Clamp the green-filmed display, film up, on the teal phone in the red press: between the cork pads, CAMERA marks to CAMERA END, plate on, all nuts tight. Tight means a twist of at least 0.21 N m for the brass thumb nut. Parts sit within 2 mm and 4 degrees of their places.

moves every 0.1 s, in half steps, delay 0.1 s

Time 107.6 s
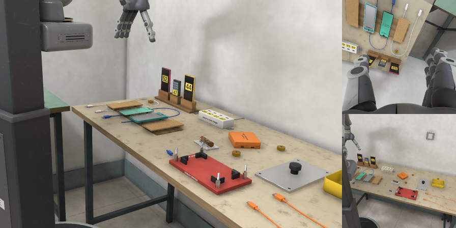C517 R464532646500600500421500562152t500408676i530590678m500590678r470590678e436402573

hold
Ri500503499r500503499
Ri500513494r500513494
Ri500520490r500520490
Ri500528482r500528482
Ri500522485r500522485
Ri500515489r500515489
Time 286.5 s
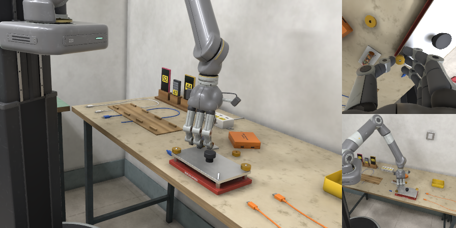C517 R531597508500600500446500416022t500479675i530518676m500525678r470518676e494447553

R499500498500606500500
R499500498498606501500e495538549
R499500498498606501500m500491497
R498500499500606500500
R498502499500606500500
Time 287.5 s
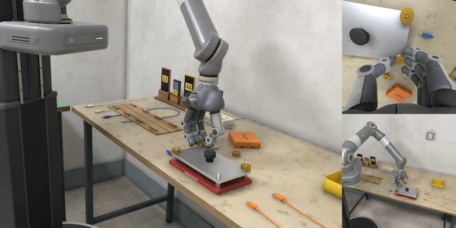C517 R531597507500600500438500579022t500478675i530518676m500524678r470518676e492466573

hold
R498500501500494500500t500504499m500495498
R500500500500486500500t500501500m500499500
R500500500500468500500t500499500i500501500m500501500r500501500
R501500502500450500500t500497500i500503500m500503500r500503500
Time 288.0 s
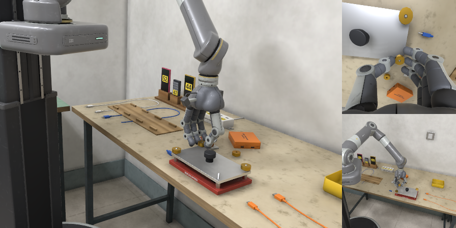C517 R531597507500600500436500577023t500478675i530518676m500524678r470518676e492465573

R501500502500426500500t500496500i500505500m500504500r500505500
R501500502500406500500t500495500i500506501m500505500r500506501
R500498500500400500500t500494500i500506501m500502500r500506501
R500498500500398500500t500496500i500505501r500505501
R500500500500398500500i500504501r500504501
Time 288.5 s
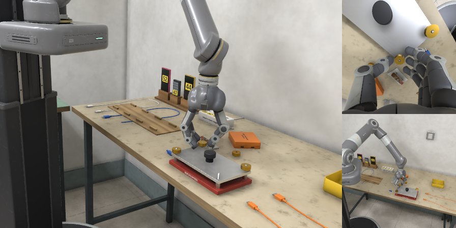C517 R531597508500600500401500514034t500472675i530524677m500529678r470524677e493458566

R499500502500398500500t500499500e503472466
R499498502500400500500
R499498502500398500500
R498500501500398500500r500501500
R498500499500400500500i500501500
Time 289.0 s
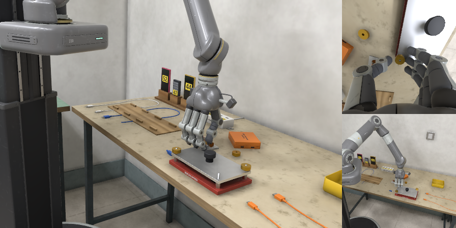C517 R531597508500600500434500425036t500470676i530528678m500529678r470528678e494449555

R498500499500400500500
R498500501500398500500
R498498501502398499500
R498498499501400502500e500482452
R498500499501400502500
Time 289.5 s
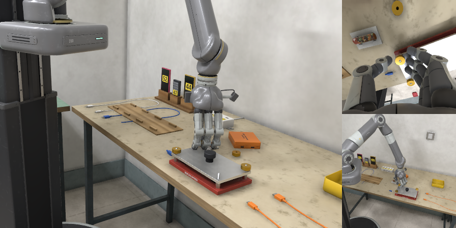C517 R530597508500600500526500404036t500470676i530529678m500529678r470528678e494441540

R498500501500398500500
R499498498500400500500
R497500497500400500500
R499500498502400499500e499492457
R499500498502398501500
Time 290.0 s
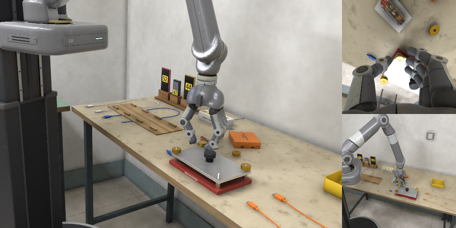C517 R530597508500600500595500468036t500470676i530529678m500529678r470528678e493438527

R499500498500398500500
R499500498500400500500
R499498498500400500500
R501500498500400500500
R502500499500400500500
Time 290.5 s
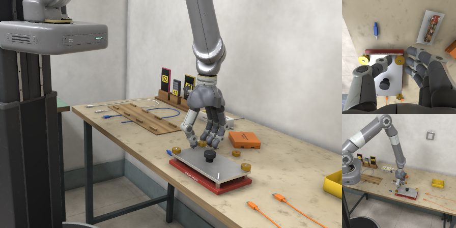C517 R530597508500600500579500561036t500470676i530529678m500529678r470528678e492436516

R502500499500400500500
R502500499500400500500
R500500500500400500500
R502500499500398500500
R502500499500398500500e496506468
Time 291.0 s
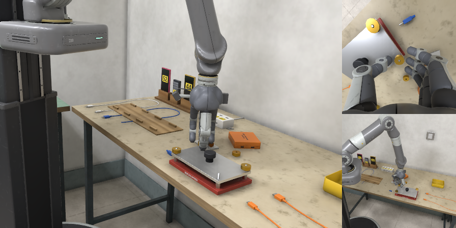C517 R530597507500600500493500600036t500470676i530529678m500529678r470528678e491437506

R502500499500400500500
R501500502500400500500
R501500502500400500500
R500498500500408500500
R502498499500444500500
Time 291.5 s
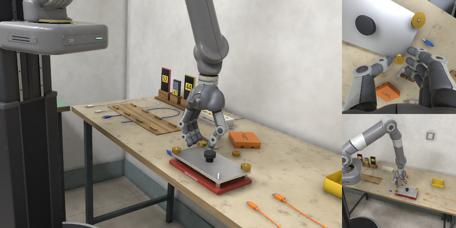C517 R531597508500600500413500549036t500470676i530529678m500529678r470528678e489439496

R500500500502482499500
R501502502502498499500
hold
hold
hold
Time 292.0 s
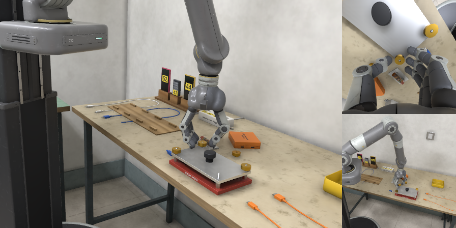C517 R531597508500600500403500525036t500470676i530529678m500529678r470528678e489439493

Rt500508500i500492500m500491500r500492500
Rt500511500i500488500m500488500r500489500
Rt500511500i500488500m500488500r500489500
Rt500499500i500502500m500500499r500502500
Rt500501498i500504499m500499497r500504499
R500500500t500504497i500503499m500496497r500503499
